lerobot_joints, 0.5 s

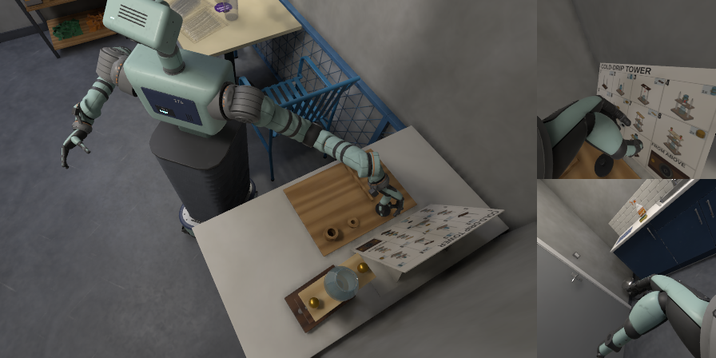R joints -46 36 17 139 68 -17 81, 296 -334 198, 67 73 -10, 69 -67 -27, 81, tips 13 -10 103, 18 89 104, 3 90 105. L joints -21 43 67 100 55 -94 98, 155 784 223, 50 18 -84, 33 -94 -1, 16, tips 13 -19 104, 13 -60 105, 5 -36 63. Torso joints 292. Base. Camera 628 492 1115, -46 -13 -88, -31 95 3
{"right_j1.pos": -46.2, "right_j2.pos": 36.4, "right_j3.pos": 16.5, "right_j4.pos": 139.0, "right_j5.pos": 67.6, "right_j6.pos": -16.6, "right_j7.pos": 81.4, "right_grip.pos": 100, "right_thumb_x.pos": 12.6, "right_thumb_y.pos": -10.3, "right_thumb_z.pos": 103.3, "right_index_x.pos": 17.8, "right_index_y.pos": 89.0, "right_index_z.pos": 104.3, "right_middle_x.pos": 3.4, "right_middle_y.pos": 89.6, "right_middle_z.pos": 105.3, "left_j1.pos": -21.1, "left_j2.pos": 42.9, "left_j3.pos": 67.5, "left_j4.pos": 99.5, "left_j5.pos": 54.9, "left_j6.pos": -94.0, "left_j7.pos": 98.3, "left_grip.pos": 20, "left_thumb_x.pos": 12.8, "left_thumb_y.pos": -19.2, "left_thumb_z.pos": 104.0, "left_index_x.pos": 13.0, "left_index_y.pos": -59.6, "left_index_z.pos": 105.1, "left_middle_x.pos": 5.0, "left_middle_y.pos": -36.5, "left_middle_z.pos": 62.6, "t1.pos": 292.4, "forward.pos": 0.0, "left.pos": 0.0, "turn_left.pos": 0.0}

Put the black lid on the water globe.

{"right_j1.pos": -46.2, "right_j2.pos": 36.4, "right_j3.pos": 16.5, "right_j4.pos": 139.0, "right_j5.pos": 67.5, "right_j6.pos": -16.6, "right_j7.pos": 81.4, "right_grip.pos": 100, "right_thumb_x.pos": 12.6, "right_thumb_y.pos": -10.3, "right_thumb_z.pos": 103.3, "right_index_x.pos": 17.8, "right_index_y.pos": 89.0, "right_index_z.pos": 104.3, "right_middle_x.pos": 3.4, "right_middle_y.pos": 89.6, "right_middle_z.pos": 105.3, "left_j1.pos": -21.7, "left_j2.pos": 33.1, "left_j3.pos": 68.1, "left_j4.pos": 91.0, "left_j5.pos": 38.4, "left_j6.pos": -78.1, "left_j7.pos": 97.4, "left_grip.pos": 21, "left_thumb_x.pos": 12.9, "left_thumb_y.pos": -18.7, "left_thumb_z.pos": 104.1, "left_index_x.pos": 12.9, "left_index_y.pos": -59.9, "left_index_z.pos": 105.1, "left_middle_x.pos": 4.9, "left_middle_y.pos": -36.5, "left_middle_z.pos": 62.8, "t1.pos": 292.4, "forward.pos": 0.0, "left.pos": 0.0, "turn_left.pos": 0.0}
